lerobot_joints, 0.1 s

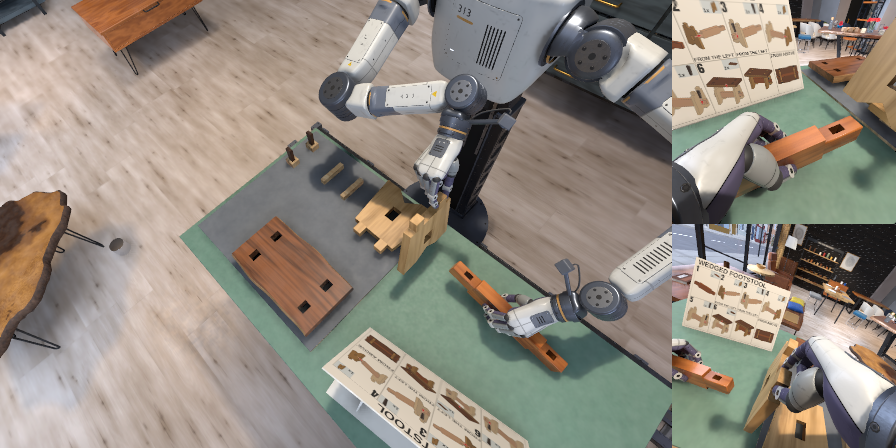R joints 63 0 -78 117 17 -105 99, 426 158 255, 17 33 -93, 98 -3 17, 10, tips 14 30 124, 15 66 125, 6 45 63, -10 43 56, -22 42 51. L joints 19 79 -52 90 145 -29 -36, 466 389 60, -6 -61 -79, -100 9 0, 24, tips 14 -26 124, 21 -65 126, 4 -65 125, -13 -63 121, -28 -63 109. Torso joints 801. Base. Camera 838 333 946, -26 -39 -88, -71 70 -10
{"right_j1.pos": 62.7, "right_j2.pos": -0.1, "right_j3.pos": -77.8, "right_j4.pos": 116.9, "right_j5.pos": 16.9, "right_j6.pos": -105.1, "right_j7.pos": 98.7, "right_grip.pos": 11, "right_thumb_x.pos": 13.7, "right_thumb_y.pos": 30.3, "right_thumb_z.pos": 123.7, "right_index_x.pos": 15.2, "right_index_y.pos": 66.3, "right_index_z.pos": 125.2, "right_middle_x.pos": 6.1, "right_middle_y.pos": 45.1, "right_middle_z.pos": 62.6, "right_ring_x.pos": -10.1, "right_ring_y.pos": 43.1, "right_ring_z.pos": 55.6, "right_little_x.pos": -21.9, "right_little_y.pos": 41.9, "right_little_z.pos": 50.9, "left_j1.pos": 18.8, "left_j2.pos": 79.2, "left_j3.pos": -52.2, "left_j4.pos": 89.8, "left_j5.pos": 145.0, "left_j6.pos": -28.6, "left_j7.pos": -35.5, "left_grip.pos": 25, "left_thumb_x.pos": 14.3, "left_thumb_y.pos": -26.1, "left_thumb_z.pos": 124.2, "left_index_x.pos": 21.5, "left_index_y.pos": -64.9, "left_index_z.pos": 125.6, "left_middle_x.pos": 4.4, "left_middle_y.pos": -64.7, "left_middle_z.pos": 125.1, "left_ring_x.pos": -12.7, "left_ring_y.pos": -63.4, "left_ring_z.pos": 121.3, "left_little_x.pos": -27.7, "left_little_y.pos": -62.6, "left_little_z.pos": 108.8, "t1.pos": 801.4, "forward.pos": 0.0, "left.pos": 0.0, "turn_left.pos": 0.0}

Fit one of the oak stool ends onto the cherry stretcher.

{"right_j1.pos": 64.3, "right_j2.pos": -3.5, "right_j3.pos": -85.4, "right_j4.pos": 110.5, "right_j5.pos": 15.3, "right_j6.pos": -101.2, "right_j7.pos": 106.0, "right_grip.pos": 0, "right_thumb_x.pos": 19.2, "right_thumb_y.pos": 67.4, "right_thumb_z.pos": 105.6, "right_index_x.pos": 22.8, "right_index_y.pos": 26.3, "right_index_z.pos": 104.2, "right_middle_x.pos": 6.1, "right_middle_y.pos": 45.1, "right_middle_z.pos": 62.5, "right_ring_x.pos": -10.2, "right_ring_y.pos": 43.4, "right_ring_z.pos": 55.4, "right_little_x.pos": -21.5, "right_little_y.pos": 41.9, "right_little_z.pos": 50.9, "left_j1.pos": 18.9, "left_j2.pos": 79.2, "left_j3.pos": -52.2, "left_j4.pos": 89.7, "left_j5.pos": 144.9, "left_j6.pos": -28.8, "left_j7.pos": -35.5, "left_grip.pos": 9, "left_thumb_x.pos": 15.3, "left_thumb_y.pos": -66.1, "left_thumb_z.pos": 106.2, "left_index_x.pos": 20.1, "left_index_y.pos": -41.4, "left_index_z.pos": 116.4, "left_middle_x.pos": 4.7, "left_middle_y.pos": -54.5, "left_middle_z.pos": 120.9, "left_ring_x.pos": -12.4, "left_ring_y.pos": -56.1, "left_ring_z.pos": 119.4, "left_little_x.pos": -27.5, "left_little_y.pos": -60.4, "left_little_z.pos": 108.4, "t1.pos": 801.9, "forward.pos": 0.0, "left.pos": 0.1, "turn_left.pos": 0.0}
